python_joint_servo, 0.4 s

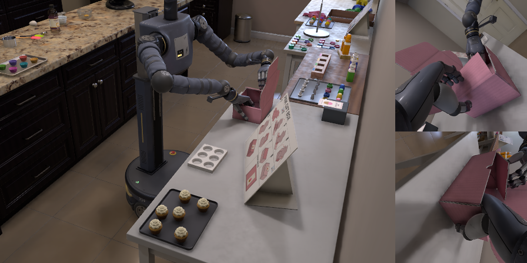R joints 83 45 -102 106 68 -30 -40, 562 -88 20, 60 -1 -80, -10 99 -9, 5, tips 12 37 123, 21 57 124, 4 59 124, -12 57 120, -28 60 109. L joints 29 36 -20 101 94 -61 -59, 547 122 96, 34 -47 -82, -12 84 -53, 50, tips 15 -15 124, 21 -78 125, 4 -81 125, -12 -82 122, -27 -84 109. Torso joints 672. Base. Camera 1232 -1685 964, -44 74 -52, 85 52 3
right.servo_j([1.440, 0.782, -1.775, 1.843, 1.194, -0.525, -0.694])
right.gripper.move(0.005)
right.move_thumb(0.012, 0.037, 0.123)
right.move_index(0.021, 0.057, 0.124)
right.move_middle(0.004, 0.059, 0.124)
right.move_ring(-0.012, 0.057, 0.120)
right.move_little(-0.028, 0.060, 0.109)
left.servo_j([0.511, 0.632, -0.350, 1.768, 1.634, -1.069, -1.037])
left.gripper.move(0.050)
left.move_thumb(0.015, -0.015, 0.124)
left.move_index(0.021, -0.078, 0.125)
left.move_middle(0.004, -0.081, 0.125)
left.move_ring(-0.012, -0.082, 0.122)
left.move_little(-0.027, -0.084, 0.109)
torso.move(0.672)
base.move(0.000, 0.000, 0.000)

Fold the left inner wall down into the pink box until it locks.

right.servo_j([1.424, 0.774, -1.782, 1.828, 1.176, -0.513, -0.695])
right.gripper.move(0.000)
right.move_thumb(0.017, 0.053, 0.117)
right.move_index(0.021, 0.053, 0.123)
right.move_middle(0.004, 0.058, 0.124)
left.servo_j([0.565, 0.638, -0.449, 1.819, 1.452, -1.069, -0.963])
left.gripper.move(0.053)
left.move_thumb(0.015, -0.014, 0.124)
left.move_index(0.022, -0.083, 0.125)
left.move_middle(0.004, -0.080, 0.125)
left.move_ring(-0.012, -0.080, 0.122)
left.move_little(-0.027, -0.083, 0.109)
